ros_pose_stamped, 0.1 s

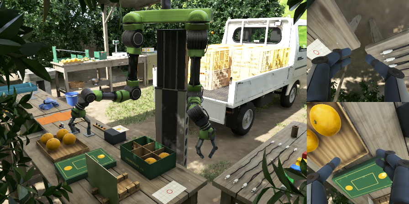R 459 -419 969, -1 1 -100, -64 77 1, 76, tips 0 -47 145, 12 46 147, -12 46 147. L 403 380 938, 26 4 -96, -51 85 -10, 29, tips 0 24 145, 12 -23 147, -12 -22 146. Base. Camera 1524 578 1590, -87 -39 -30, -41 91 -1
right_pose: {position: {x: 0.4592, y: -0.4193, z: 0.9688}, orientation: {x: 0.338, y: -0.941, z: -0.006, w: 0.001}}
right_gripper: {position: 0.0761}
right_thumb: {thumb_x: 0.0000, thumb_y: -0.0472, thumb_z: 0.1454}
right_index: {index_x: 0.0115, index_y: 0.0463, index_z: 0.1469}
right_middle: {middle_x: -0.0115, middle_y: 0.0459, middle_z: 0.1469}
left_pose: {position: {x: 0.4026, y: 0.3797, z: 0.9378}, orientation: {x: -0.269, y: 0.954, z: -0.014, w: 0.133}}
left_gripper: {position: 0.0289}
left_thumb: {thumb_x: 0.0000, thumb_y: 0.0235, thumb_z: 0.1451}
left_index: {index_x: 0.0115, index_y: -0.0227, index_z: 0.1465}
left_middle: {middle_x: -0.0115, middle_y: -0.0221, middle_z: 0.1460}
base: {forward: 0.0000, left: 0.0000, turn_left: 0.000}

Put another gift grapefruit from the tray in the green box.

right_pose: {position: {x: 0.4516, y: -0.4981, z: 0.9537}, orientation: {x: 0.251, y: -0.968, z: 0.001, w: 0.002}}
right_gripper: {position: 0.0767}
right_thumb: {thumb_x: 0.0000, thumb_y: -0.0473, thumb_z: 0.1454}
right_index: {index_x: 0.0115, index_y: 0.0461, index_z: 0.1469}
right_middle: {middle_x: -0.0115, middle_y: 0.0462, middle_z: 0.1469}
left_pose: {position: {x: 0.4026, y: 0.3796, z: 0.9378}, orientation: {x: -0.269, y: 0.954, z: -0.014, w: 0.133}}
left_gripper: {position: 0.0295}
left_thumb: {thumb_x: 0.0000, thumb_y: 0.0245, thumb_z: 0.1451}
left_index: {index_x: 0.0115, index_y: -0.0228, index_z: 0.1464}
left_middle: {middle_x: -0.0115, middle_y: -0.0223, middle_z: 0.1460}
base: {forward: 0.0000, left: 0.0001, turn_left: 0.000}
